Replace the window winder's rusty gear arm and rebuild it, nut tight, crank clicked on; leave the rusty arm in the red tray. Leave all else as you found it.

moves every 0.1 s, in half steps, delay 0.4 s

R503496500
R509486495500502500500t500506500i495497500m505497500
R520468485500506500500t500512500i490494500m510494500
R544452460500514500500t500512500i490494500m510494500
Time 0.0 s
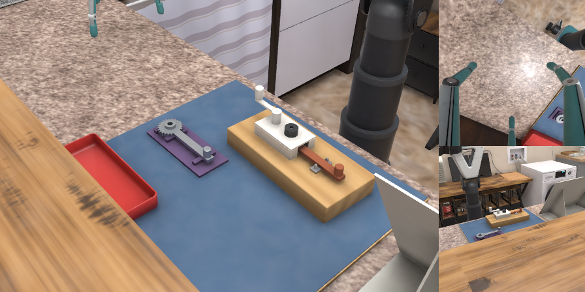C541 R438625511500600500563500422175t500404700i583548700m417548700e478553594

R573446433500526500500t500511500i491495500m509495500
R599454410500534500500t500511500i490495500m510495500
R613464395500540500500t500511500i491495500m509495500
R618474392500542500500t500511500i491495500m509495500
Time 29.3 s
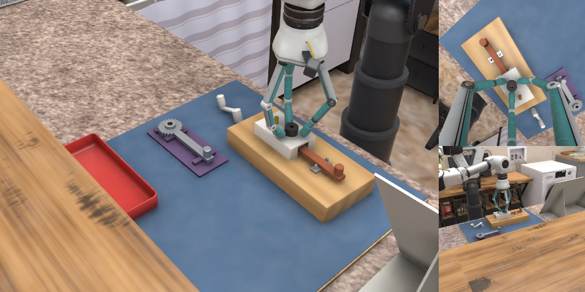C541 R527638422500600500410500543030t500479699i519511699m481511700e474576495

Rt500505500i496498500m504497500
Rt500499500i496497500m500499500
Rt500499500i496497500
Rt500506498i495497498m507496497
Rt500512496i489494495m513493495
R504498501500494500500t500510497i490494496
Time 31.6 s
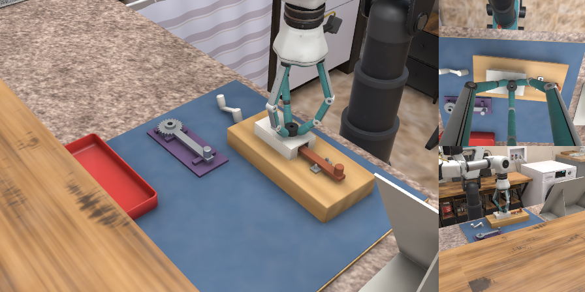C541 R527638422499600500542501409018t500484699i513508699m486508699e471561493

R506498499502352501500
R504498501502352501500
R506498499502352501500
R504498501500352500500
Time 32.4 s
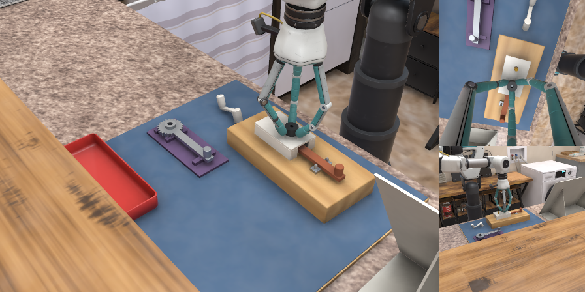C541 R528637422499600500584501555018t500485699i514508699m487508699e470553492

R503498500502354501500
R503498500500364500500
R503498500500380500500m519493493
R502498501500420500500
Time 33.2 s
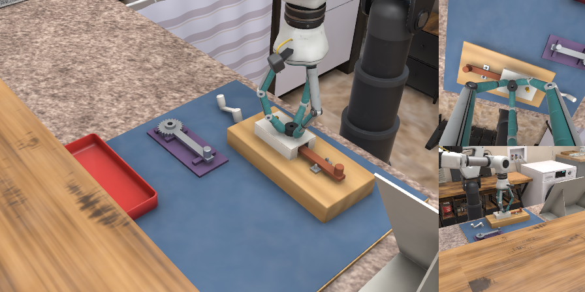C541 R528637422500600500443500582018t500485699i514508699m487509699e471547491

hold
R503498500502502501500t500505499i493496498m507498498
R503498500502510501500t500501500i500500501m501500500
R503498500500540500500t500499500i501501500m499501500
R503498500500574500500t500499500i501501500m499501500
R502498501499608502500t500498499i501501499m498501499
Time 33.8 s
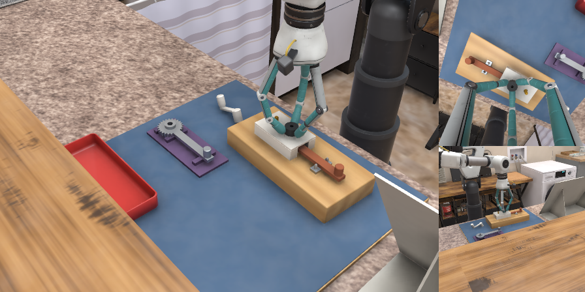C541 R528637422500600500441500580019t500485699i514508699m487509699e470547491

R503498500499630502500t500498500i502501500m497501500
R503498500499642502500t500497500i503502500m497501500
R503500500498646499500t500497500i502501500e499516504
R503498500500646500500t500498500m498500500
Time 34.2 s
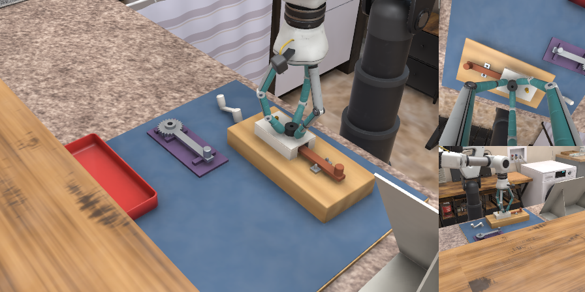C541 R528637422500600500463500593023t500482700i516509700m485510699e471549492

R503498500500648500500
R506498499500648500500
R504500501500648500500
R503500500499648502500
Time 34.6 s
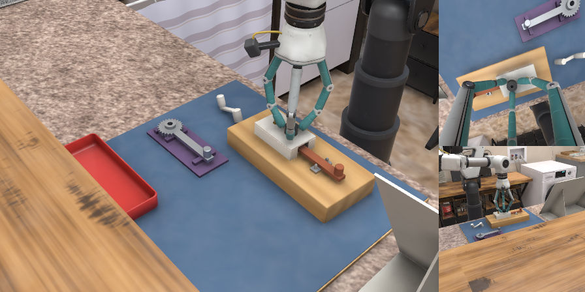C541 R527637422499600500542500591030t500479699i519511699m482511699e470552492

R503498500499648502500
R503498500499646502500
R503498500498646499500
R503498500498646499500
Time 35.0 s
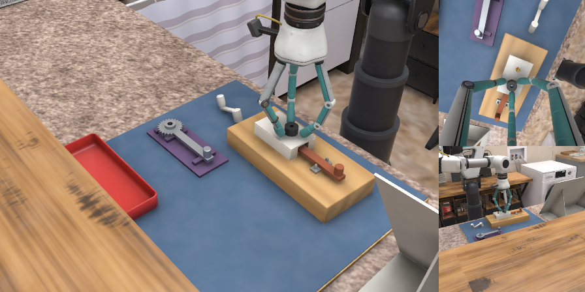C541 R528637422500600500596500527030t500479699i519511699m481511699e470556493

R503498500500648500500e501526508
R504498498500648500500
R504498498500648500500
R504500498500648500500
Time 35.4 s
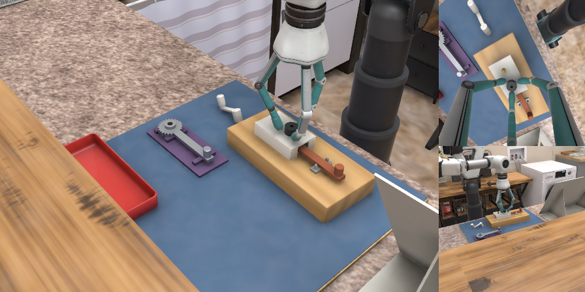C541 R527637422500600500578500437030t500479699i519511699m481511699e471561494

R503498500499648502500e502526507
R503500500499646502500
R503498500499646502500
R504500501498646499500
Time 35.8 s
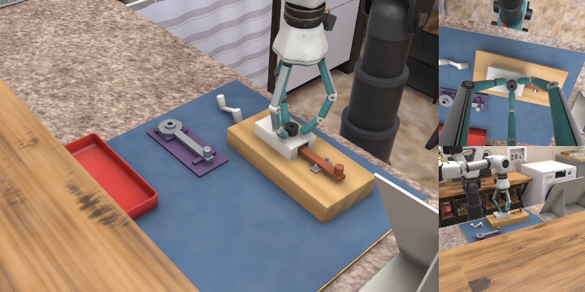C541 R528637422500600500514500401030t500479699i519511699m481511699e472566494

R503498500498648499500
R503498500500648500500e508536509
R503498500500646500500
R504498501499636502500
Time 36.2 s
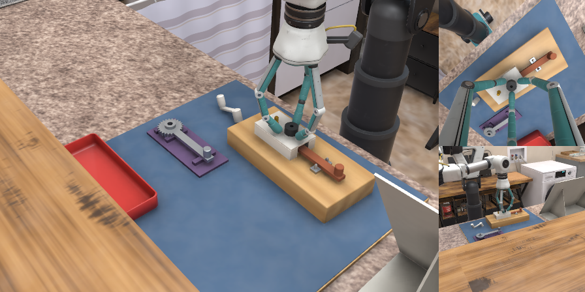C541 R528637422499600500435500424030t500479699i519511699m481511699e473571495

R503498500499618502500
R503498500499580502500e505516504
hold
hold
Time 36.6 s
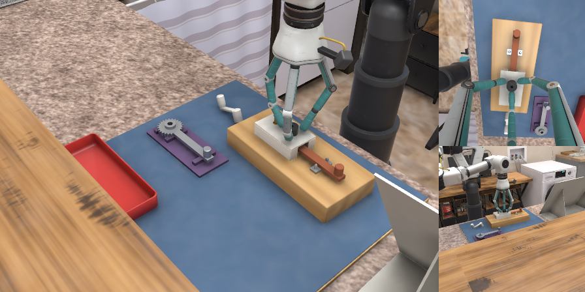C541 R528637422500600500400500500030t500479699i519511699m481511699e475577496

hold
hold
R503498500500500500500t500502500i498499500m502499500
Rt500505500i496498500m504498500
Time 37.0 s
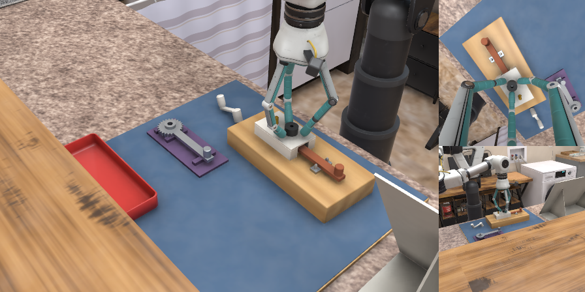C541 R528637422499600500410500543030t500479699i519511699m481511699e476579496

Ri496498500m504498500
Rt500505500i496498500m504498500
Rt500505500i496497500m504498500
Rt500502499i497498499m503498499
Rt500507497i490494496m510494496
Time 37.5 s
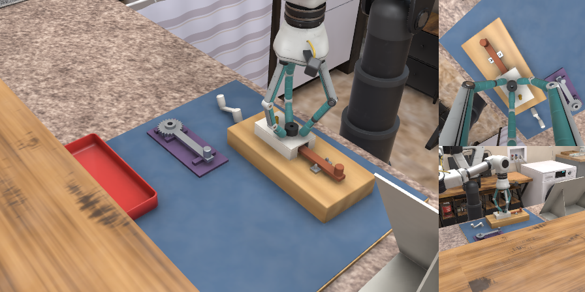C541 R528637422499600500410500543024t500482699i516509699m484510699e476579496

Rt500512495i484491493m516490493
R504500501500494500500t500513495i483491493m517490493
R504498501500464500500
R503498502500428500500t500512496
R502498501502392501500
R502498501502370501500
R502498501502358501500
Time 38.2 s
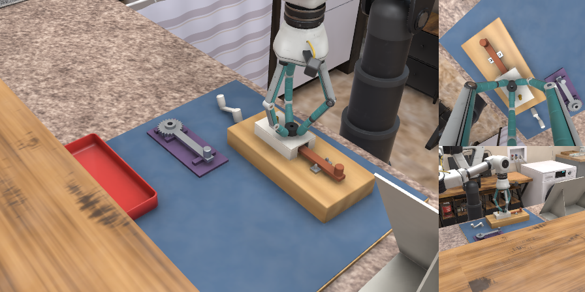C541 R528637422500600500409500541018t500485698i514508699m486509699e475579496

R502498501502354501500e486460499
R502498501500352500500
R502498501502352501500
R500498500502352501500
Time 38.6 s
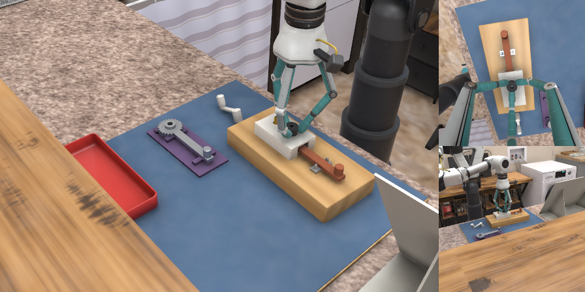C541 R528637422499600500402499482018t500485698i513508699m486508699e474574495

R501498498502352501500
R501498498502352501500e492462497
R501498498503352500500
R501498498502352501500
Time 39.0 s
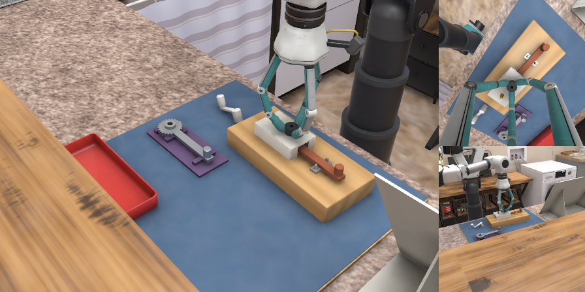C541 R528637422499600500449499414018t500485698i513508699m486508699e472568495

R501498498500352500500
R501498498500352500500
R502498497502352501500
R502498497502352501500
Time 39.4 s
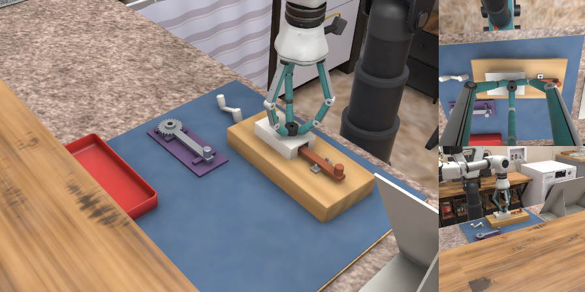C541 R528637422499600500532500405018t500485698i513508699m486508699e471562494

R504498498502352501500
R504498498500352500500e498468496
R504498498500352500500
R504498498502352501500
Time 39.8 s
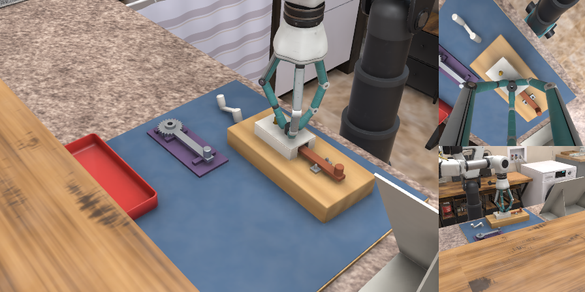C541 R527637422499600500593500462018t500485698i513508699m486508699e471558493

R506498499502352501500
R506498499502352501500
R506498499500352500500
R506498499500352500500i483492494m518491493
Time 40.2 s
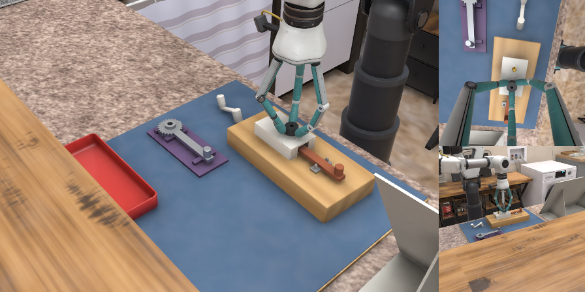C541 R527637422500600500589500545018t500485698i513508699m486508699e470553493

R504498501500354500500
R504498501502362501500
R504498501502380501500
R504498501500420500500
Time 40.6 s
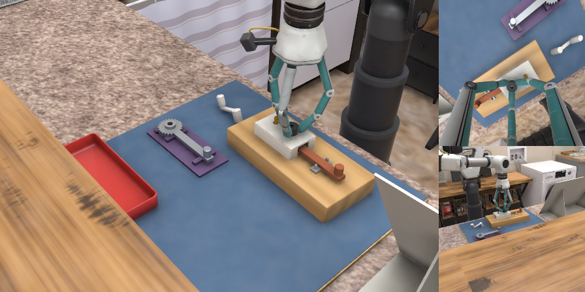C541 R527637422499600500524500597018t500485698i513508699m486508699e470550492

R503498502500458500500
R503498502
hold
hold
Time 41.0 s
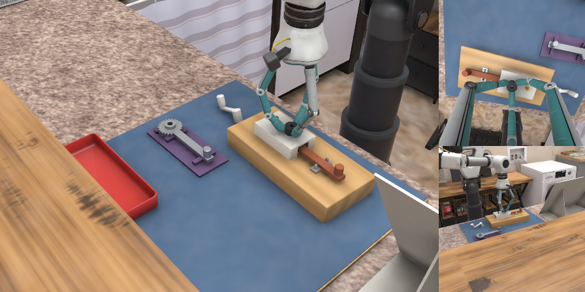C541 R527637422499600500450500586018t500485698i513508699m486508699e471548491

R503498502500504500500t500508497i487494495m513492495
R503498502500512500500t500503500i496498499m504497499e498496503
R503498502500542500500t500499500i501500500m499500500
R504498501500576500500t500499500i501501500m499501500
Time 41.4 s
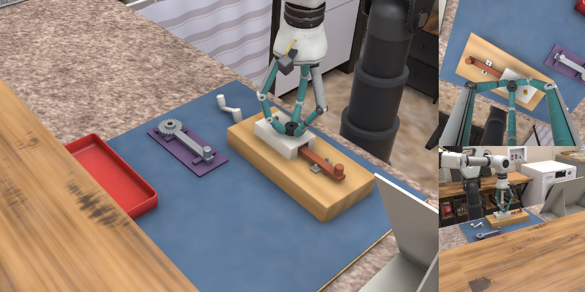C541 R527637422499600500440500580018t500485698i513508699m486508699e471548491

R503498500500610500500t500499500i501502500m498501500
R503498500500632500500t500498500i500502500m498501500
R501498498500644500500i501501500m498501500
R503500500500648500500t500498499
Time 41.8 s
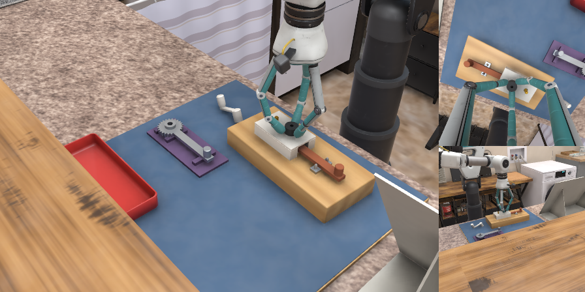C541 R528637422499600500456500590022t500483699i516508699m485509699e470548491

R503500500500648500500i501501500
R503498500499648502500t500499500i501501500m499500500e498518509
R503498500499648502500t500499501i501501500
R503498500499650502500t500498501
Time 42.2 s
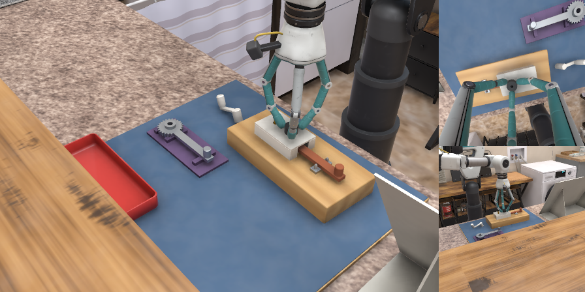C541 R528637422500600500533500594026t500481699i517510699m483510699e470551492

R503500500500650500500i501500500m499501500e499520504
R503498500498648499500
R503498500500648500500
R504498501500648500500
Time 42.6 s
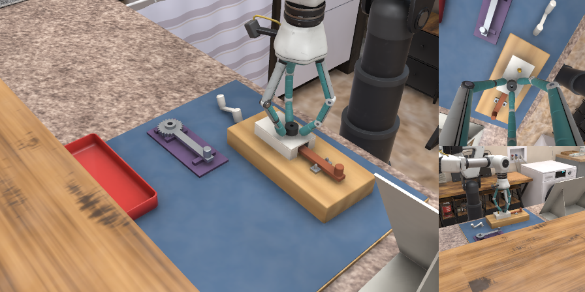C541 R528637422499600500597501526029t500479699i518511700m482510699e470555493

R506498499500650500500
R503498500500648500500
R503498500498648499500
R501498498500646500500
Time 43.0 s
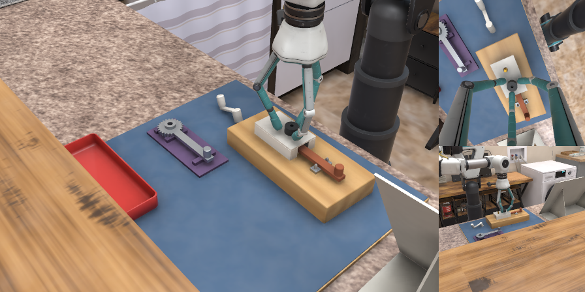C541 R528637422500600500588500453031t500478699i519511700m481511699e471559493

R503500500500638500500e502522507
R503500500500620500500
R503500500499580502500
R504498501499542502500
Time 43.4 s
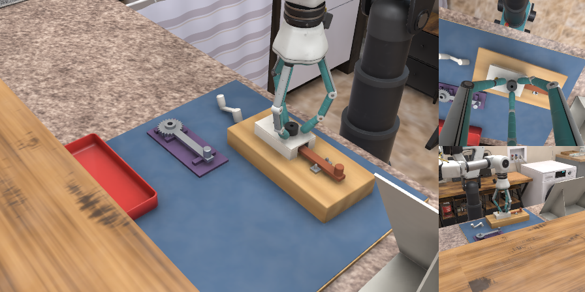C541 R528637422500600500522500402031t500478699i519511700m481511699e471564494

hold
hold
hold
hold
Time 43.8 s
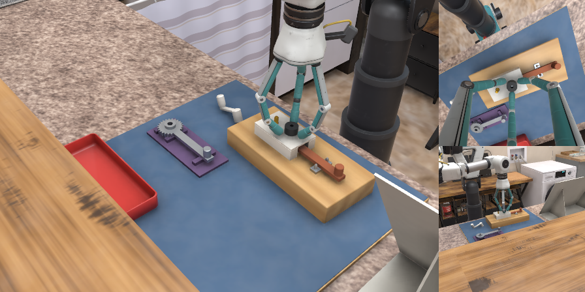C541 R527637422499600500468500405031t500478699i519511700m481511699e472566494

Rt500504500i495498500m504497500
hold
Rt500504500i496497500m504498500
Rt500504500i500499500m504498500
Rt500504500m501500500
Rt500501500i497498499m502499499
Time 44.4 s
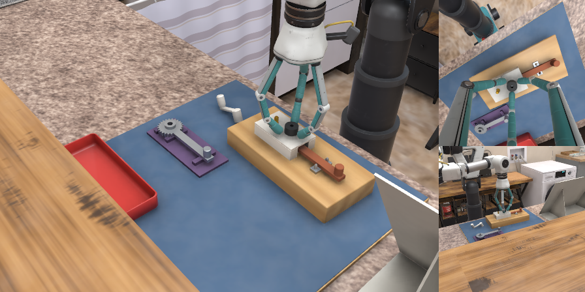C541 R528637422499600500466500406024t500482699i515509700m484509699e472566494

Rt500505498i490494497m508495497
Rt500510496i484491494m515491494
Rt500511496i484491494m515491494
Rt500508497i488493495m512493496
R503498500500480500500
R503498500500446500500
R503498500500408500500i488492496
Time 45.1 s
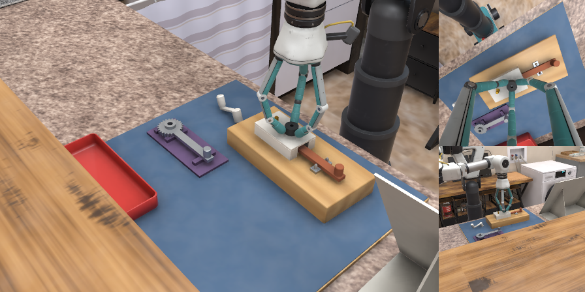C541 R528637422499600500466500406019t500485699i514508699m486508699e472566494

R503498500502378501500
R503498500502362501500
R503498500502354501500
R503498500500352500500
R503498500501352498500t500511497i487490495m515493495e496470499
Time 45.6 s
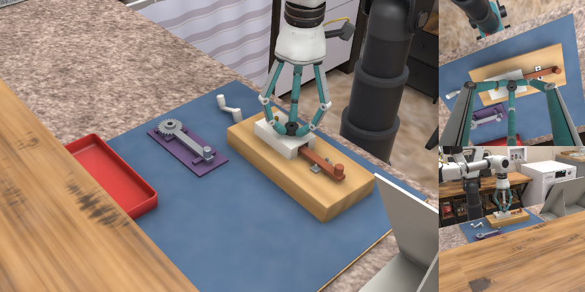C541 R528637422500600499499499400019t500484699i513509699m486508699e471564494

R503498500502350501500t500512496i485489494m516492494
R503498500502350501500t500513496i484488493m517491493
R503498500502356501500
R503498500500370500500
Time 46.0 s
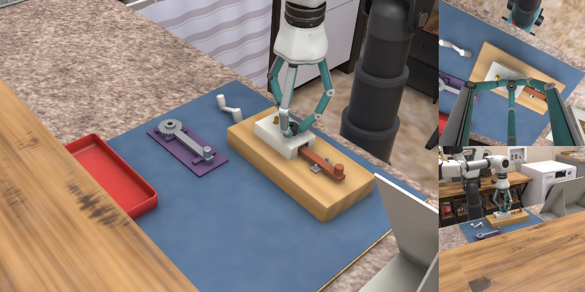C541 R528637422500600499574500432019t500484699i513508699m486508699e471560494

R503496500500400500500
R503494500500440500500t500508498i489492496m511494497
Rt500509497i488492495m511494496
Ri489493495m510494496
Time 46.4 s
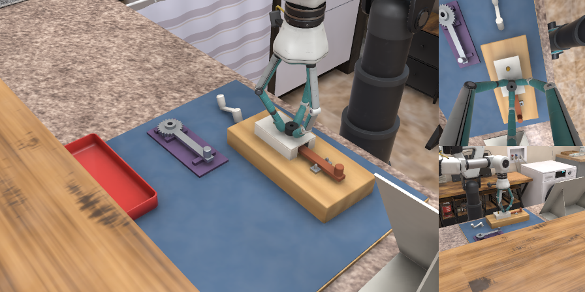C541 R528637422500600500599500511019t500484699i513508699m486508699e471556493

hold
hold
R503488500
R502478501500502500500
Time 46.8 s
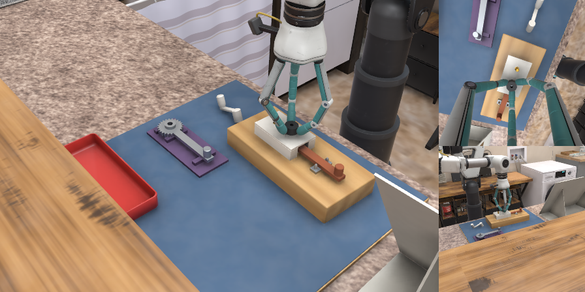C541 R528637422500600500590500545019t500484699i514507699m486508699e470554493

R489466507500516500500
R472464519500536500500e480478535
R447474532500564500500e472482555
R428490543500588500500t500508498i488492496m510492496
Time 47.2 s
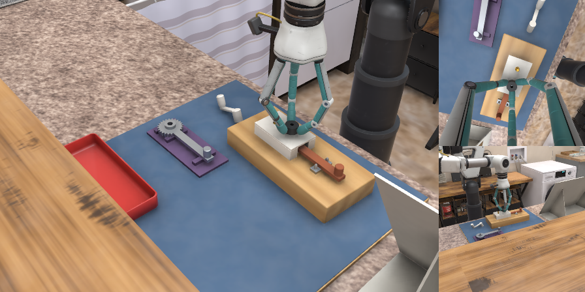C541 R528636422500600500590500545019t500484698i514508699m486508699e470554493

R418516550500600500500
R418536550500600500500
R435554541502580501500t500511497i486491495m513492495
R456560527502556501500t500509497i489493496m511494496
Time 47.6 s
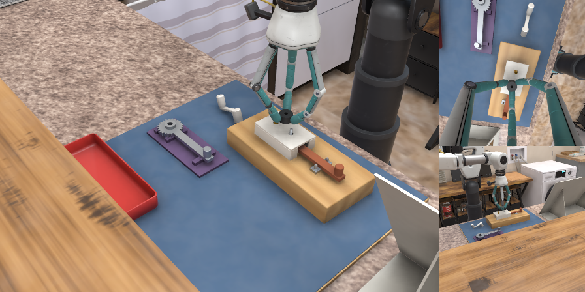C541 R522631425500600500597500523019t500484698i514508699m486508699e466551500

R480556512502530501500
R493544505
R502526501
hold
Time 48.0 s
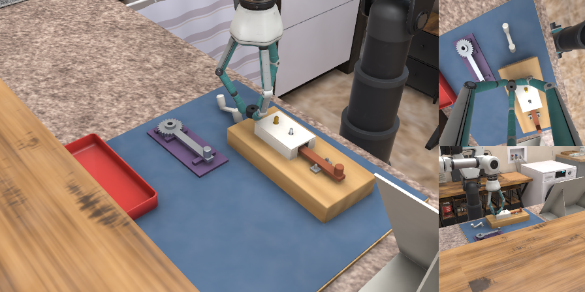C541 R508639434500600500594500466019t500484699i514507699m486508699e463556512

hold
hold
R503498500500498500500t500507498i492494497m508495497
R503498500500496500500t500502499i497498499m503498499
